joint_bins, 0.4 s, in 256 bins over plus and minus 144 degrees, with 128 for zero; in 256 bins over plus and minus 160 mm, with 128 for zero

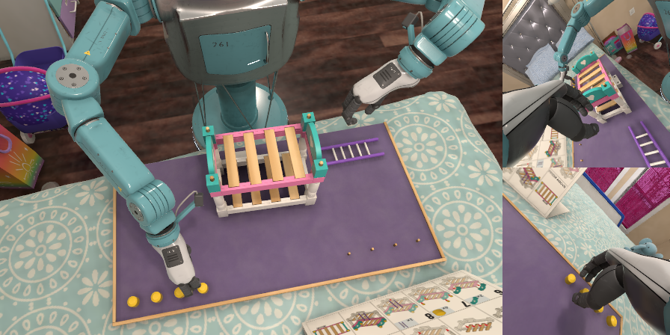R joints 115 27 -114 63 83 -43 39, 757 -205 89, -1 0 -100, 99 10 -1, 33, tips 15 23 124, 24 71 125, 7 71 126. L joints 119 57 -77 97 119 -80 -32, 536 219 279, -1 0 -100, -23 97 0, 26, tips 15 -26 124, 24 -67 126, 6 -67 125. Torso joints 122. Base. Camera 916 -66 876, -45 5 -89, 18 98 -3

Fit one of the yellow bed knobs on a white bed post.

123 121 129 115 129 129 127 89 128 128 128 128 128 128 128 128 128 127 141 130 130 126 126 129 70 128 128 128 128 128 128 128 128 128 128 128 128 128
